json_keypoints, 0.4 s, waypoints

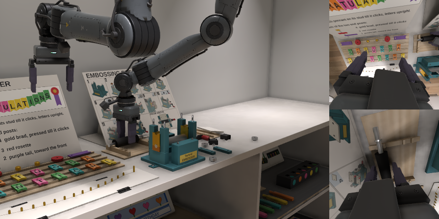R 406 -41 37, 0 0 -100, -100 -4 0, 46. L 400 246 253, 10 0 -99, -29 -96 -3, 94. Base. Camera -635 790 413, 70 -69 -20, -70 -71 1
{"right": {"points": [405.7, -40.9, 157.1, 438.5, -39.2, 37.1, 372.7, -42.2, 37.2]}, "left": {"points": [387.4, 245.8, 372.0, 383.4, 191.4, 250.9, 416.3, 300.5, 254.5]}, "base": [0.0, 0.0, 0.000]}

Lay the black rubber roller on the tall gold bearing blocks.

{"right": {"points": [405.5, -40.9, 151.0, 418.6, -40.0, 31.0, 392.7, -41.2, 31.0]}, "left": {"points": [387.5, 245.8, 372.0, 383.4, 191.3, 250.9, 416.3, 300.4, 254.4]}, "base": [0.0, 0.1, 0.000]}
